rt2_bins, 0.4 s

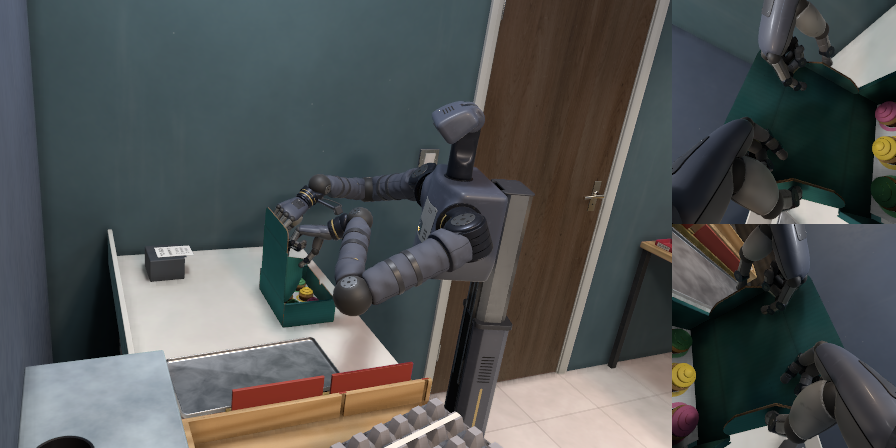R 536 -146 200, 50 11 -86, 35 88 32, 24, tips 15 20 124, 15 73 125, 6 43 74, -10 40 66, -21 39 60. L 487 3 201, 47 20 -86, -80 50 -32, 22, tips 15 -21 124, 15 -73 125, 7 -43 74, -10 -40 66, -22 -39 60. Base. Camera 567 1614 932, -11 -93 -36, -99 8 10

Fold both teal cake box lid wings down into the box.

0 129 127 128 128 128 128 194 128 126 128 128 132 128 128 128 128 128 128 128 128 128 128 127 129 128 128 128 128 192 127 132 128 127 125 128 128 128 128 128 128 128 128 128 128 128 128 128
